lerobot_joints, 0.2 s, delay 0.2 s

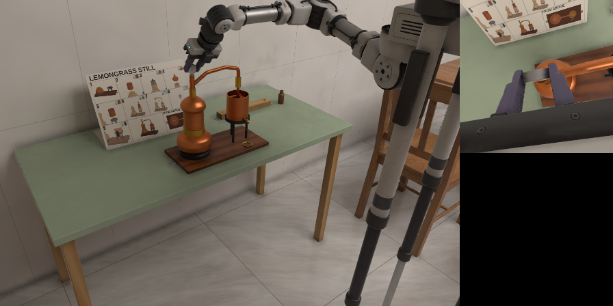R joints 16 104 -88 98 68 -81 -88, 801 307 1071, 59 8 -80, -7 -99 -15, 32. Torso joints 676. Base. Camera -253 1007 1493, 66 -55 -52, -63 -77 1
{"j1.pos": 16.0, "j2.pos": 103.5, "j3.pos": -87.9, "j4.pos": 97.9, "j5.pos": 68.3, "j6.pos": -80.9, "j7.pos": -88.4, "grip.pos": 29, "t1.pos": 675.6, "forward.pos": 0.0, "left.pos": 0.0, "turn_left.pos": 0.0}

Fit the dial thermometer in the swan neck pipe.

{"j1.pos": 16.0, "j2.pos": 103.5, "j3.pos": -88.0, "j4.pos": 97.8, "j5.pos": 68.3, "j6.pos": -80.9, "j7.pos": -88.4, "grip.pos": 50, "t1.pos": 675.5, "forward.pos": 0.1, "left.pos": -0.1, "turn_left.pos": 0.0}
